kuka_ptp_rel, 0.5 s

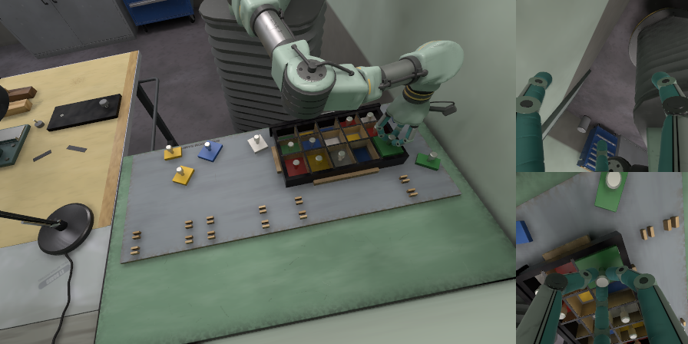R joints 76 55 -83 96 -133 106 -60, 502 -345 95, 0 -2 -100, -38 -92 2, 14, tips 0 -14 146, 13 7 147, -14 8 146. L joints 158 12 -131 131 -60 85 -41, 264 158 353, -12 39 -91, 4 -92 -39, 142, tips 0 82 147, 71 -41 147, -71 -41 147. Torso joints 384. Base. Camera 347 -878 679, -26 45 -85, 93 34 -11

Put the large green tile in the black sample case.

R: PTP_REL {A1 -1.59, A2 -0.21, A3 0.02, A4 -0.51, A5 -0.25, A6 -1.70, A7 0.61}
R: GRIP(0.3)
